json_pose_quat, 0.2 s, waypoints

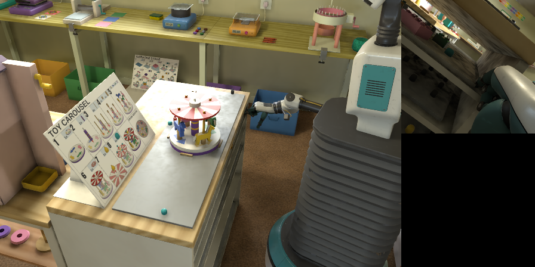R 540 -180 659, 54 25 -81, 73 34 59, 72, tips 15 -12 123, 10 105 123, 6 44 74, -10 40 66, -21 39 59. Base. Camera -47 1237 1652, 43 -69 -58, -85 -53 0
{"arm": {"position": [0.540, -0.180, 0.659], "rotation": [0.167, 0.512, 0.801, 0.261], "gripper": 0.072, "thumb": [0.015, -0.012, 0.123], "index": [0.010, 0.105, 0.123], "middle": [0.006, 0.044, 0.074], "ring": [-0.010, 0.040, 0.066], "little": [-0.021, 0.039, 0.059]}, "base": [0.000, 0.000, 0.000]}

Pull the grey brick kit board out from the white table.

{"arm": {"position": [0.536, -0.168, 0.654], "rotation": [0.152, 0.485, 0.821, 0.260], "gripper": 0.056, "index": [0.019, 0.097, 0.127]}, "base": [0.000, 0.000, -0.001]}
